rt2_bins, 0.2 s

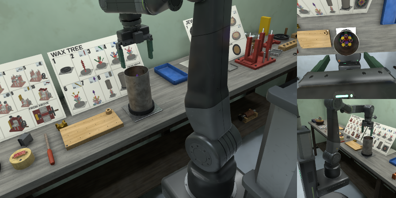R 457 29 249, -1 0 -100, 6 -100 0, 110. Base. Camera -280 338 584, 76 -35 -54, -47 -88 -10

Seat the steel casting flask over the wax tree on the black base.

0 123 127 130 128 128 128 0 128 128 128
